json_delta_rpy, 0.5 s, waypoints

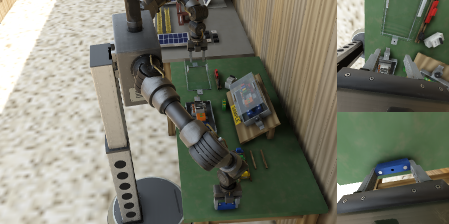R 325 -507 24, 0 0 -100, 99 -10 0, 77. L 396 350 226, 0 0 -100, 99 -13 0, 59. Base. Camera -2 -1370 1329, 9 76 -65, 98 -17 -5

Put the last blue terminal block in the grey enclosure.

{"right": {"position": {"x": -0.8, "y": 25.5, "z": 25.0}, "rotation": {"roll": -0.1, "pitch": 0.0, "yaw": -0.7}, "grip": 0.61}, "left": {"position": {"x": -0.7, "y": 0.1, "z": 0.1}, "rotation": {"roll": 0.2, "pitch": -0.1, "yaw": 0.0}}, "base": {"forward": -0.1, "left": 0.0, "turn_left": 0.0}}
